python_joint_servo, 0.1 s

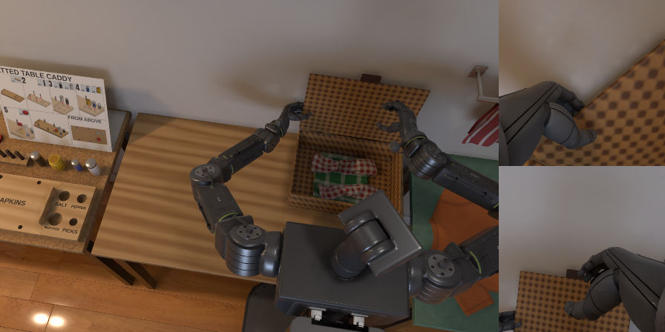R joints 75 61 -66 136 27 -60 105, 515 -109 448, 49 57 -66, 86 -22 45, 40, tips 13 13 104, 17 66 105, 4 65 105, -10 66 102, -23 68 92. L joints 53 35 -78 70 77 12 82, 671 86 208, 33 -94 -5, -93 -33 14, 23, tips 13 -21 105, 18 -57 106, 3 -56 106, -11 -57 102, -23 -59 92. Torso joints 802. Base. Camera -187 175 1420, 45 6 -89, 15 -99 1
right.servo_j([1.305, 1.058, -1.156, 2.372, 0.476, -1.054, 1.825])
right.gripper.move(0.040)
right.move_thumb(0.013, 0.013, 0.104)
right.move_index(0.017, 0.066, 0.105)
right.move_middle(0.004, 0.065, 0.105)
right.move_ring(-0.010, 0.066, 0.102)
right.move_little(-0.023, 0.068, 0.092)
left.servo_j([0.925, 0.603, -1.360, 1.226, 1.348, 0.211, 1.435])
left.gripper.move(0.023)
left.move_thumb(0.013, -0.021, 0.105)
left.move_index(0.018, -0.057, 0.106)
left.move_middle(0.003, -0.056, 0.106)
left.move_ring(-0.011, -0.057, 0.102)
left.move_little(-0.023, -0.059, 0.092)
torso.move(0.802)
base.move(0.000, 0.000, 0.000)

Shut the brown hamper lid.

right.servo_j([1.304, 1.057, -1.157, 2.366, 0.477, -1.049, 1.823])
right.move_middle(0.004, 0.066, 0.105)
right.move_ring(-0.010, 0.067, 0.102)
right.move_little(-0.024, 0.068, 0.092)
left.servo_j([0.941, 0.597, -1.402, 1.215, 1.298, 0.273, 1.483])
left.gripper.move(0.025)
left.move_middle(0.003, -0.062, 0.106)
left.move_ring(-0.011, -0.058, 0.102)
